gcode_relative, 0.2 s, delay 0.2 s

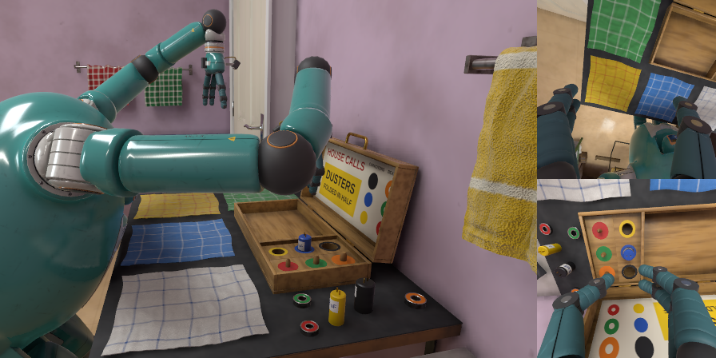R 521 -228 195, 1 1 -100, 21 98 1, 33, tips 0 -26 146, 12 25 147, -12 24 147. L 467 241 347, 0 0 -100, 0 -100 0, 126, tips 0 75 145, 12 -74 147, -12 -74 147. Base. Camera 79 -899 413, 44 86 -25, 89 -45 2

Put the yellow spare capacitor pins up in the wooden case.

T1 G91 G1 X-2.9 Y-8.9 Z-3.0 A0.0 B0.0 C0.0 S38.3
T1 M100 (thumb) 0.0 -4.2 0.0
T1 M100 (index) 0.0 3.1 0.1
T1 M100 (middle) 0.0 3.9 0.1
